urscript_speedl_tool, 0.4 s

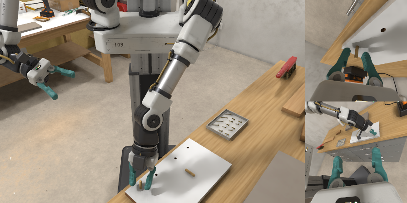R -266 400 627, 88 38 -30, -42 31 -85, 72. L -38 608 439, -13 91 -39, 95 0 -30, 28. Camera 652, 0 59 80, 100 1 0

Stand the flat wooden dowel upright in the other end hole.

speedl(in_tool([0.000, 0.000, 0.000, 0.00, 0.00, 0.00]), a=5) # right
rq_move(0) # right
speedl(in_tool([-0.016, 0.000, -0.045, 0.00, 0.00, 0.00]), a=5) # left
rq_move(156) # left
